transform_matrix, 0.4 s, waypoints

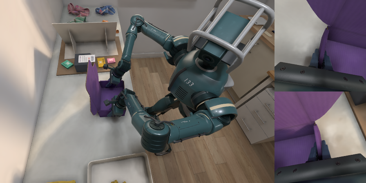R 492 -196 37, 51 -5 -86, -5 -100 2, 11. L 495 23 34, 50 -1 -87, -5 -100 -2, 12. Base. Camera 475 416 815, -18 -56 -81, -98 17 10
right matrix: 0.858 -0.049 0.512 0.492 -0.029 -0.999 -0.046 -0.196 0.513 0.025 -0.858 0.037; gripper: 0.011
left matrix: 0.866 -0.047 0.497 0.495 -0.049 -0.999 -0.009 0.023 0.497 -0.016 -0.868 0.034; gripper: 0.012
base: 0.000 0.000 0.000

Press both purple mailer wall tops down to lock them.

right matrix: 0.862 -0.049 0.504 0.492 0.002 -0.995 -0.099 -0.199 0.507 0.086 -0.858 0.028; gripper: 0.010
left matrix: 0.870 -0.039 0.492 0.495 -0.074 -0.996 0.053 0.025 0.487 -0.083 -0.869 0.025; gripper: 0.010
